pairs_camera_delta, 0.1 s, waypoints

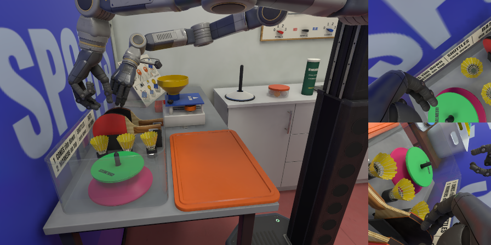R -240 -80 818, -39 86 34, 9 40 -91, 18, tips 15 30 125, 24 63 125, 6 64 126, -10 40 61, -21 39 55. L -224 -57 588, 38 83 41, 92 -38 -7, 23, tips 15 -28 125, 23 -66 126, 6 -67 125, -10 -40 66, -21 -39 60. Base. Camera 435, -3 -91 -40

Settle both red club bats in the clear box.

R: position x=-1 y=-3 z=+17 rotation rx=-0.6 ry=+0.2 rz=-0.5 grip=-1 thumb thumb_x=+0 thumb_y=+0 thumb_z=+0 index index_x=+0 index_y=+0 index_z=+0 ring ring_x=+0 ring_y=+0 ring_z=+1 little little_x=+0 little_y=+0 little_z=+4 | L: position x=-1 y=+0 z=+1 rotation rx=-0.1 ry=+0.0 rz=+0.0 grip=+1 thumb thumb_x=+0 thumb_y=+0 thumb_z=+0 index index_x=+0 index_y=+0 index_z=+0 middle middle_x=+0 middle_y=+0 middle_z=+0 ring ring_x=+0 ring_y=+0 ring_z=+0 little little_x=+0 little_y=+0 little_z=+0 | base forward=+0 left=+0 turn_left=+0.0
